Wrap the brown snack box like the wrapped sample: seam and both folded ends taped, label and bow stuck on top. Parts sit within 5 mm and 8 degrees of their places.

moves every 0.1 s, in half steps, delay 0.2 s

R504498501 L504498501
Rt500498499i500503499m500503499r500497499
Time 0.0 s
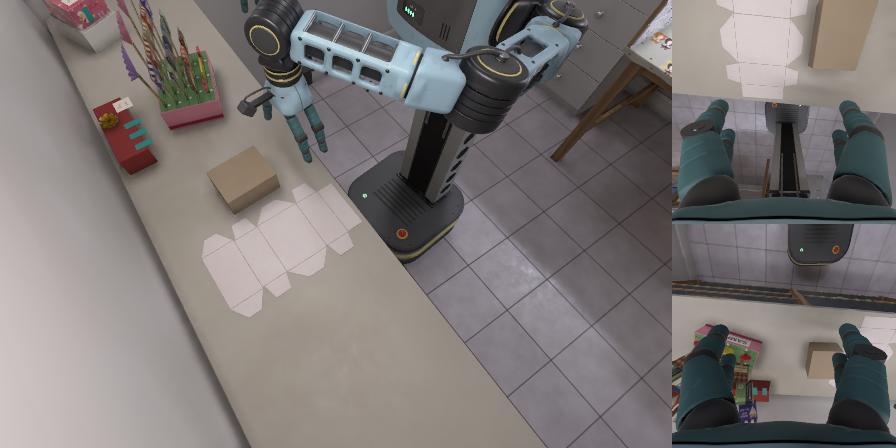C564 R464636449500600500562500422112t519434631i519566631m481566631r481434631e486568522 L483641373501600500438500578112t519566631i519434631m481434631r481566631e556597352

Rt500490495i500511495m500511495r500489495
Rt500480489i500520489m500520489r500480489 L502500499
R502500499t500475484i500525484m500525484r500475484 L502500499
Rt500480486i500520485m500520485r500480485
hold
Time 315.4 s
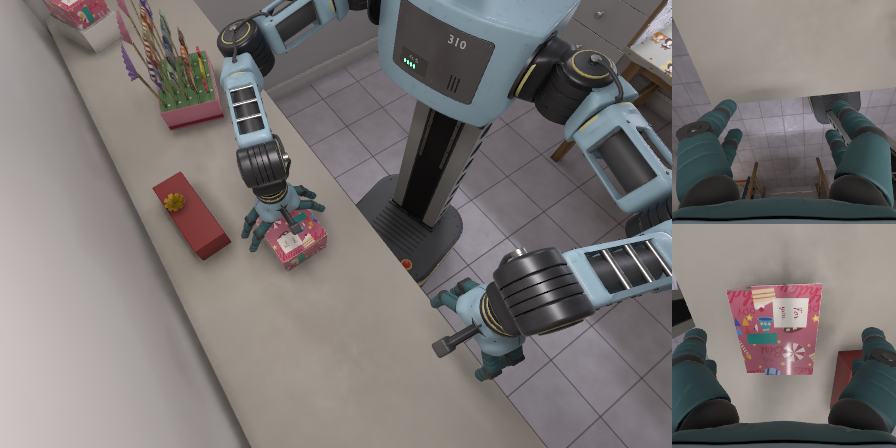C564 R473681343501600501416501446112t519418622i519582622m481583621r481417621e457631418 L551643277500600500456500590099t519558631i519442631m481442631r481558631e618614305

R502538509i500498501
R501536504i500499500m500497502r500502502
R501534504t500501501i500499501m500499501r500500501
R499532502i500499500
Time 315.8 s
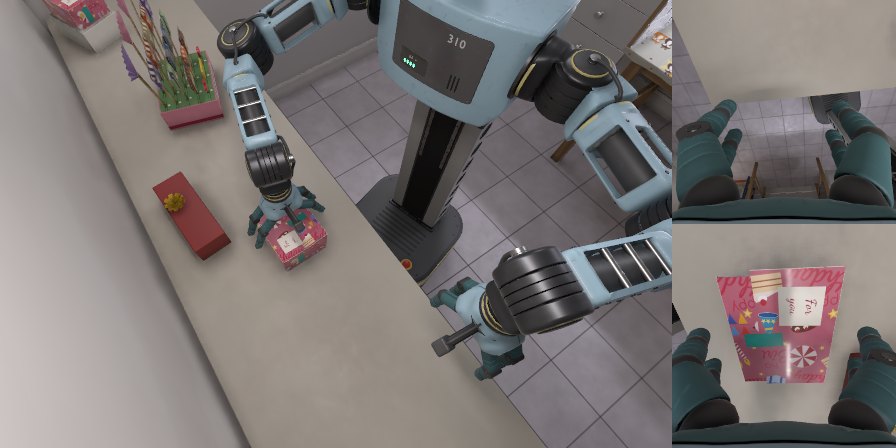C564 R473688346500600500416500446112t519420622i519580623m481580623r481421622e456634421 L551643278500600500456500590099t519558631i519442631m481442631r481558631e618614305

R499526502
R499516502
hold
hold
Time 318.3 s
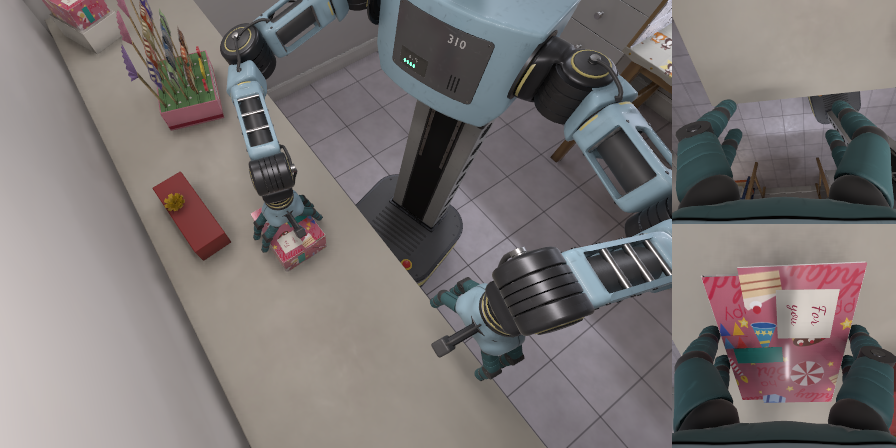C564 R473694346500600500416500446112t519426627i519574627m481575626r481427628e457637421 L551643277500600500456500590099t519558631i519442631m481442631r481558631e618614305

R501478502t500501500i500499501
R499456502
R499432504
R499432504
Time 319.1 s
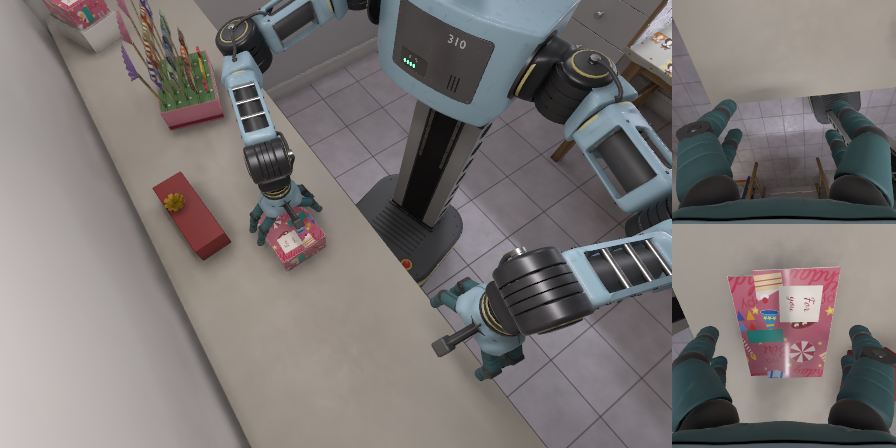C564 R473684346500600500416500446112t519426626i519574627m481574626r481426626e456633421 L551643278500600500456500590099t519558631i519442631m481442631r481558631e618614305

hold
hold
Rt500501501i500498501m500499501r500501501
Rt500504502i500496502m500496502r500504502
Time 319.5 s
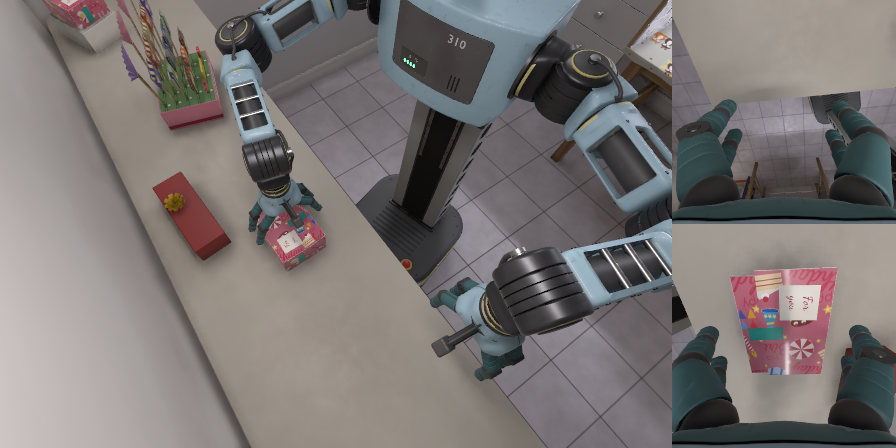C564 R473683346500600500416500446112t519426626i519574627m481574626r481426626e456632421 L551643277500600500456500590099t519558631i519442631m481442631r481558631e618614305

Rt500506504i500493504m500493504r500507504
Rt500507504i500493504m500493504r500507504
hold
Rr500503502
hold
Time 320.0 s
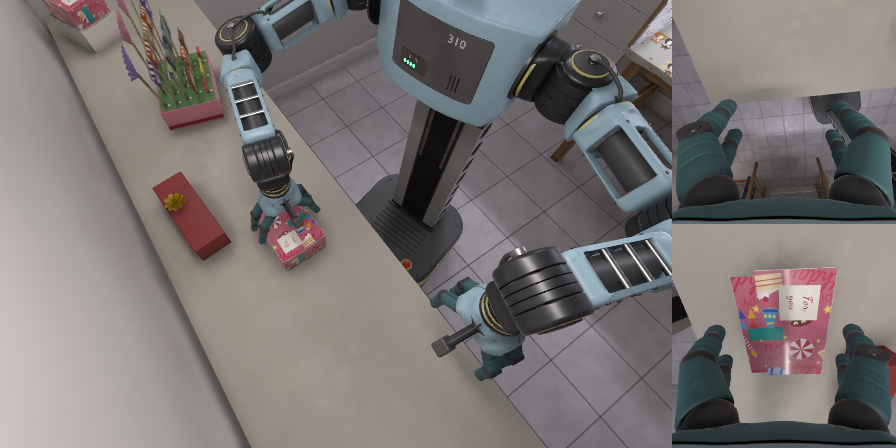C564 R473683346500600500416500446112t519432630i519568630m481568630r481432630e456632421 L551643277500600500456500590099t519558631i519442631m481442631r481558631e618614305

hold
R500498506499500502500t500506500i500494500m500493500r500506500
R498496508498500506500t500512500i500488500m500488500r500512500
R498494508498498508500t500512500m500488500
R497494510500498508500t500511500i500489500m500489500r500511500
R499494510500498508500t500511500i500489500m500489500r500511500
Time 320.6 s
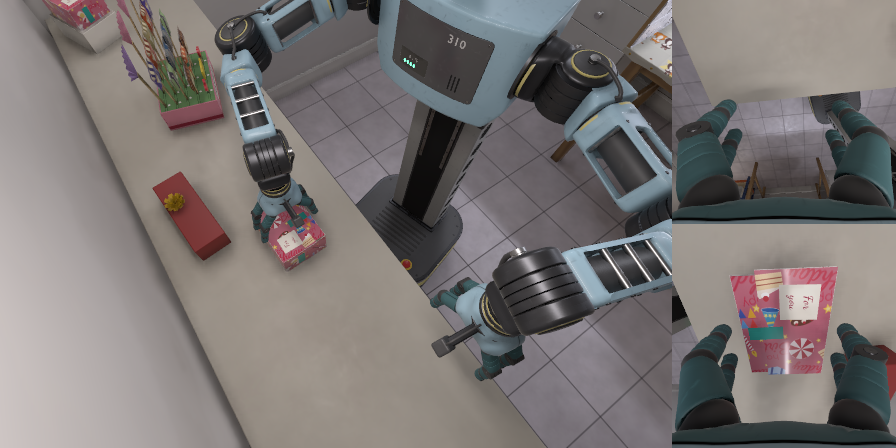C564 R473683347499600500416499446106t519440631i519561632m481561631r481438631e456632421 L551643277500600500456500590099t519558631i519442631m481442631r481558631e618614305

R499494510500498508500t500511500i500489500m500489500r500511500
R500494508500498508500t500504500i500489500m500490500r500511500
R498492508499498510500t500504500i500497500m500496500r500504500
R498494508499498510500t500503500i500496500m500496500r500504500
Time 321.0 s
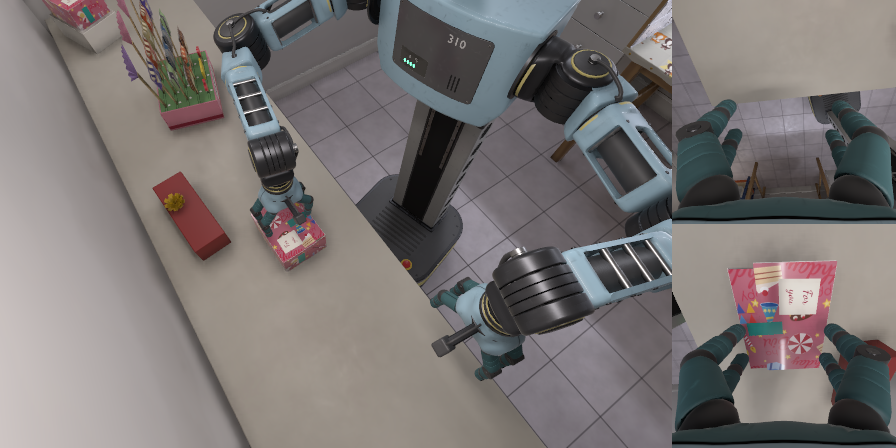C564 R473682348494600499417495445078t519454631i519548632m481548631r481452631e455631422 L551643277500600500456500590099t519558631i519442631m481442631r481558631e618614305

R497494510499498510500t500504500i500495500m500495500r500505500
R499494510500498508500t500515498i500477497m500477497r500523497
R497494510500498508500t500504500i500494500m500493500r500507500
R497494510500498508500t500498500i500503500m500503500r500497500
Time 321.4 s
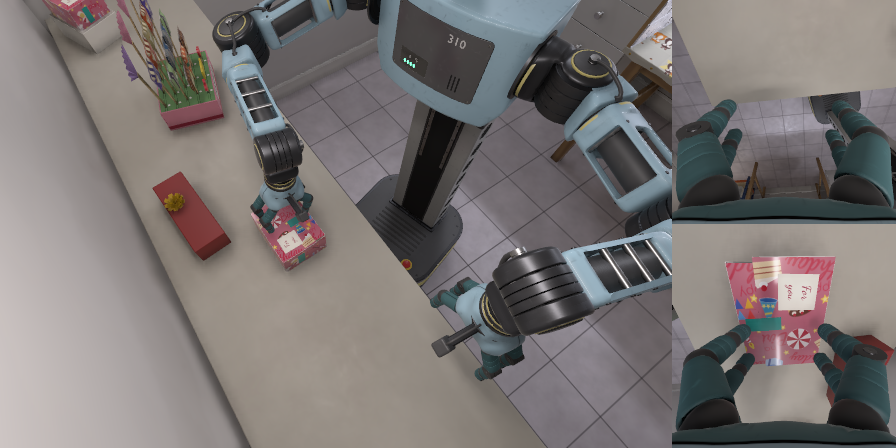C564 R472681349489599499418490444068t519458631i519542632m481542631r481458631e455631422 L551643277500600500456500590099t519558631i519442631m481442631r481558631e618614305

R497496510498498508500
R498502508498500506500t500495500
R498510506
R498518501
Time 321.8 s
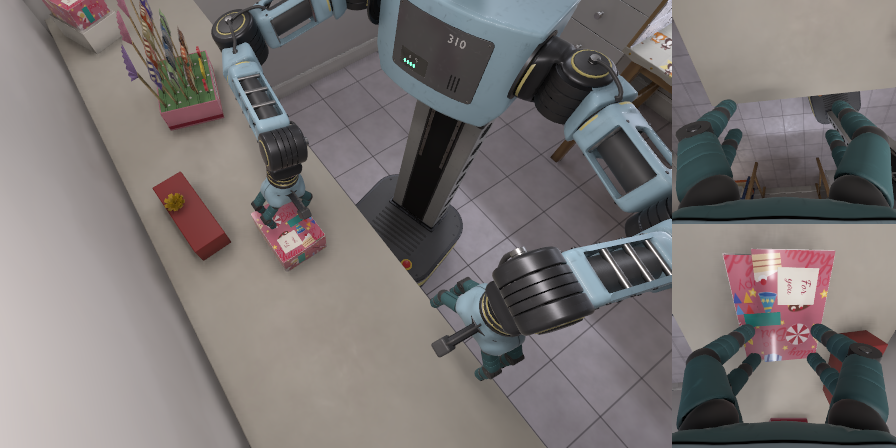C564 R472680350484599498419486443060t519461631i519537631m481537631r481463631e454630423 L551643277500600500456500590099t519558631i519442631m481442631r481558631e618614305

R498520501
R499516502
hold
hold
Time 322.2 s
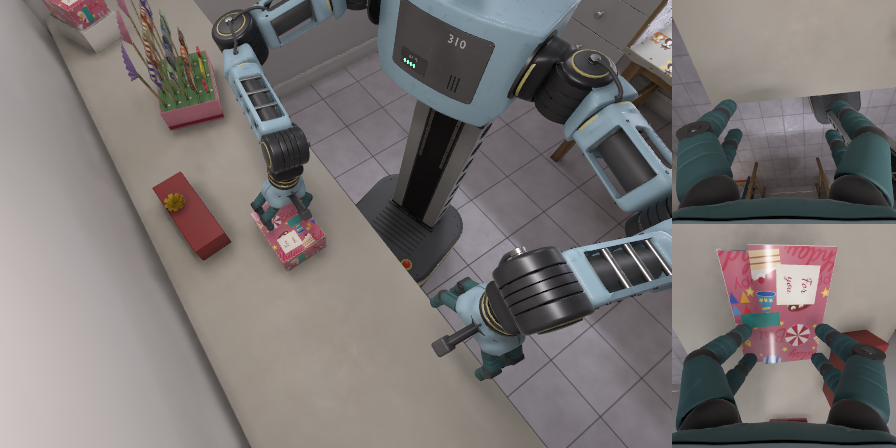C564 R471682350483598498419485444065t519459631i519540631m481540631r481460631e454631423 L551643278500600500456500590099t519558631i519442631m481442631r481558631e618614305

hold
hold
R499504502
R499508502
R499510502
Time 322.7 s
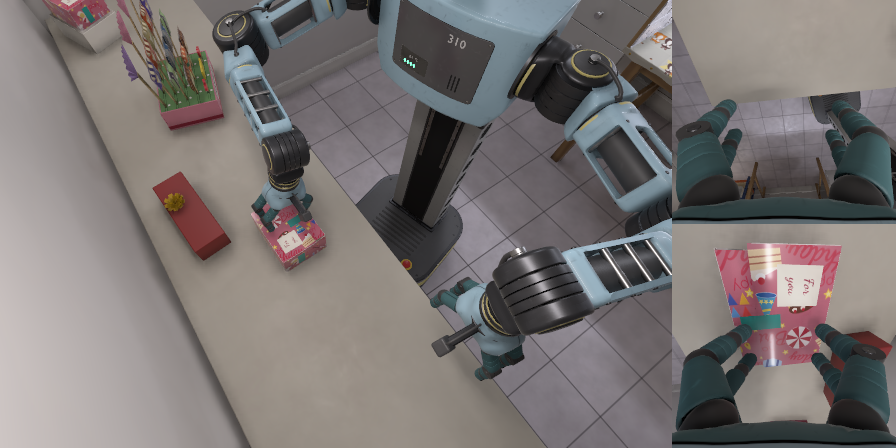C564 R471684350483598498419485443065t519459631i519540631m481540631r481460631e455631423 L551643278500600500456500590099t519558631i519442631m481442631r481558631e618614305

R498512501
R498512501
R498512501
hold
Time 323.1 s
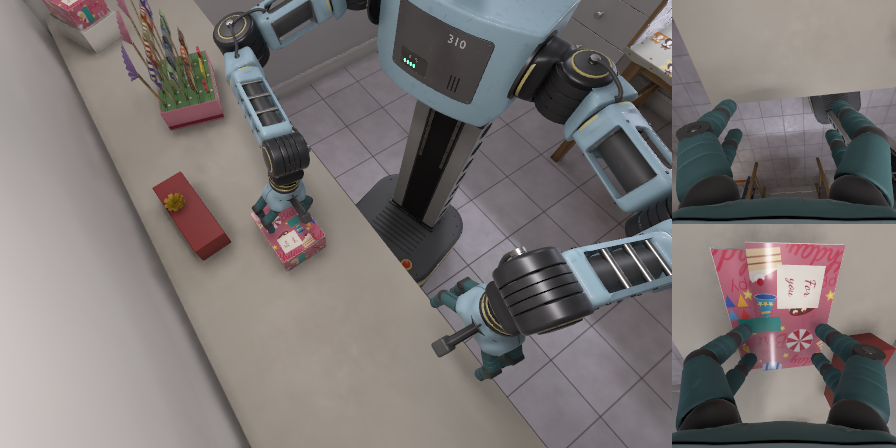C564 R471686350483599498419485443065t519459631i519540631m481540631r481460631e455632423 L551643278500600500456500590099t519558631i519442631m481442631r481558631e618614305

R498506501
hold
hold
hold
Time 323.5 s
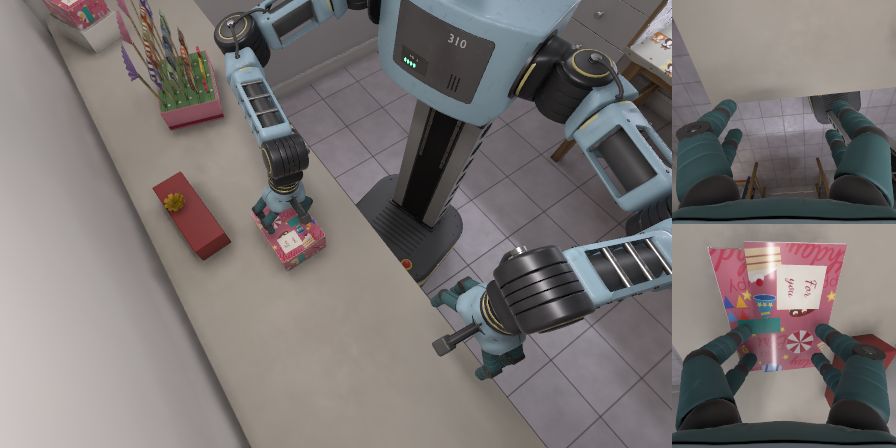C564 R471686350483599498419485443065t519459631i519540631m481540631r481460631e455632423 L552642278500600500456500590099t519558631i519442631m481442631r481558631e618614305

hold
R499500502
R499492502
R499476502t500501501
R499462502
R499464502
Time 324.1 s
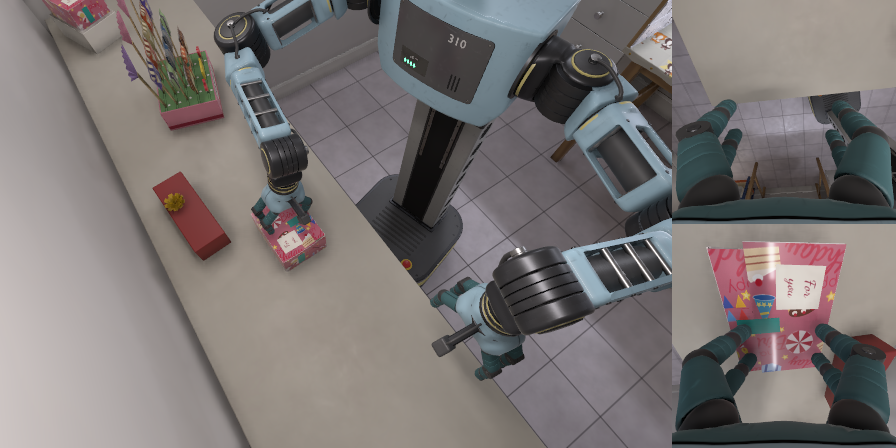C564 R471686350484599498419486443066t519458631i519540631m481540631r481460631e455632423 L551643278500600500456500590099t519558631i519442631m481442631r481558631e618614305

R501478504
hold
hold
hold
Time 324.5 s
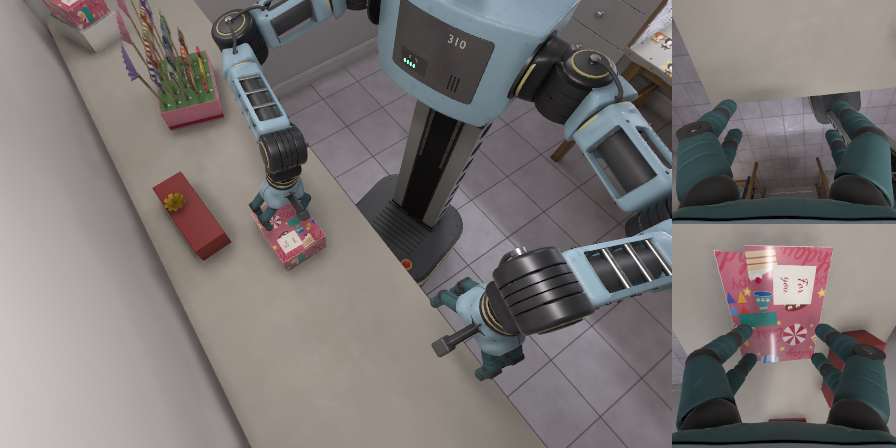C564 R471681349483599498419485444065t519459632i519540631m481540631r481460631e454630423 L551643278500600500456500590099t519558631i519442631m481442631r481558631e618614305

R489470509496514501500
R476442516492532500500t500508499i500487499m500487499r500513499
R448426526485550500500t500502500i500498500m500498500r500502500
R421432533482564499500t500512498i500481497m500481497r500519497
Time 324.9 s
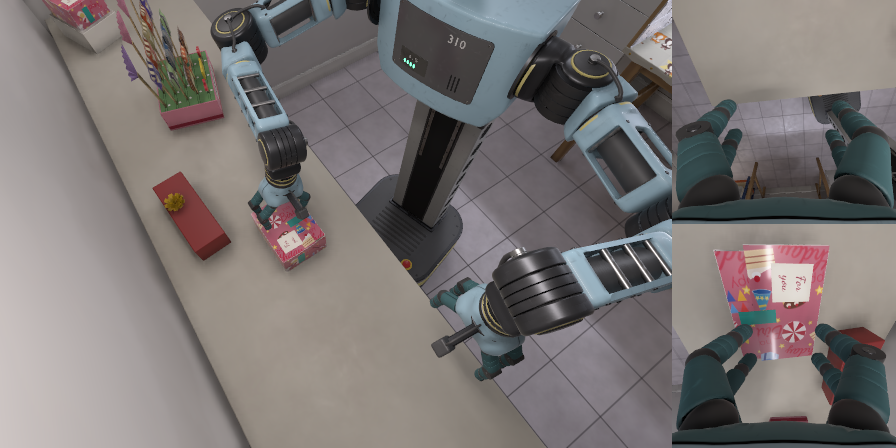C564 R470679350483598498417484447065t519460632i519540631m481540631r481460631e454630423 L551643277500600500456500590099t519558631i519442631m481442631r481558631e618614305

R389450538478576498500t500498500i500504500m500504500r500496500
R363468540476584497500
R344488541472592496500
R334502538470596495500i500505500r500495500
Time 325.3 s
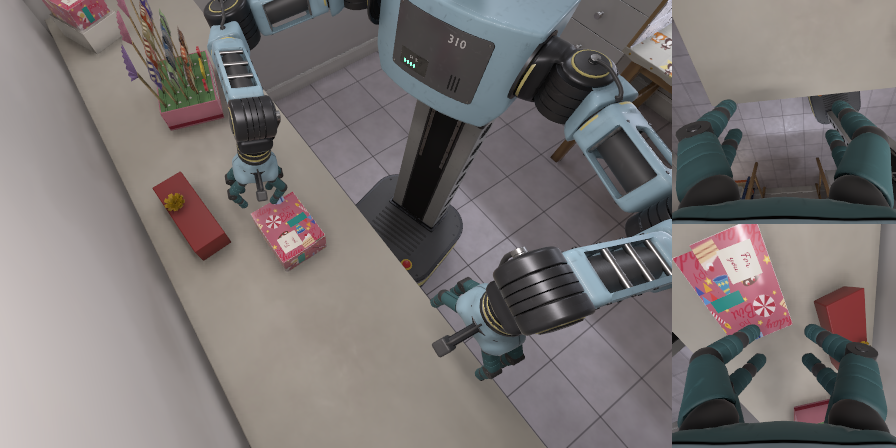C564 R457669355482598494404481482048t519466631i519531631m481531631r481469631e451626431 L551643278500600500456500590099t519558631i519442631m481442631r481558631e618614305

R334516532470596495500
R340528525473594494500
R351534516473586492500
R366540508475576493500
